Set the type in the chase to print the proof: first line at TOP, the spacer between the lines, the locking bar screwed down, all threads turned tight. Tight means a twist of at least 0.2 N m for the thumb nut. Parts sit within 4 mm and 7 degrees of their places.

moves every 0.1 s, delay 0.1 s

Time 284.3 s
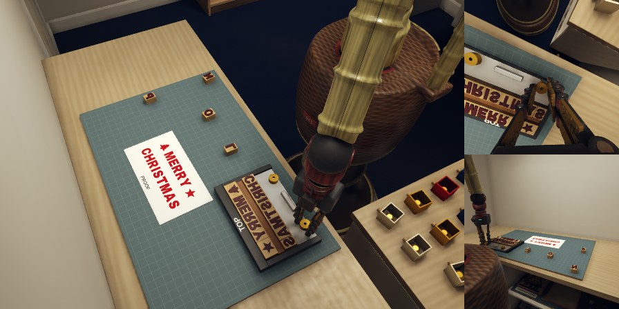C553 R543706355500600499574500433024e567551410

R501499502500557500500
R501499502500556500500
R501499502500556500500
R501499502500556500500
R501499502500557500500
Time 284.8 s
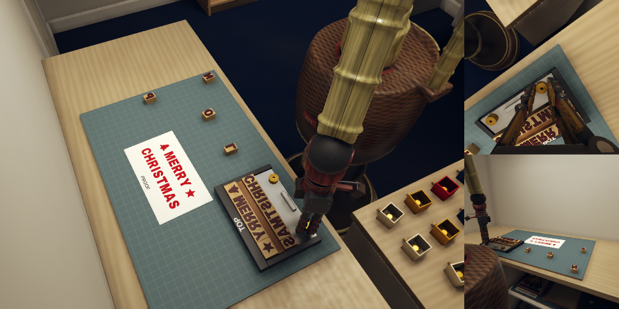C553 R543706355500600499491499400024e567551410

R501499502500557500500
R500499502500556500500
R500499502500556500500
R500499502500554500500
R500499502500545500500
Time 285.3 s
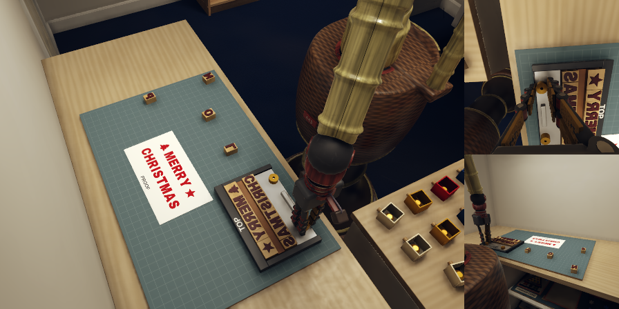C553 R543706355500600500406500466024e567551410

R500499502500533500510
R500499502500518500500
hold
hold
hold
